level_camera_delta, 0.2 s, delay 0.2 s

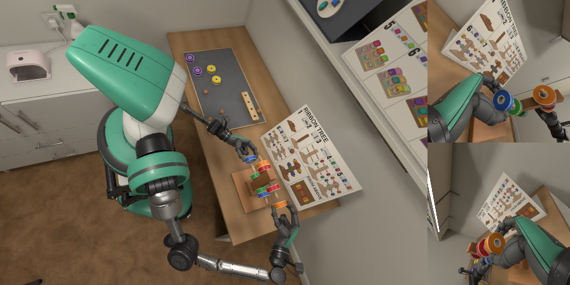R 352 757 105, -30 -5 95, 93 20 30, 47, tips 15 14 124, 24 76 125, 7 77 125, -10 43 56, -22 42 51. L 276 854 338, 31 -4 -95, -93 -20 -30, 46, tips 15 -16 124, 24 -77 125, 6 -76 125, -10 -43 56, -22 -42 51. Base. Camera 1783, 12 90 43, 99 -13 0

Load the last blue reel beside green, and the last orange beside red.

R499499510499498500485t500513498i500493499m500493499r500500500l500500500 L499503492500497500485t501487498i499508499m500505498r500501501l500500500 B500500500
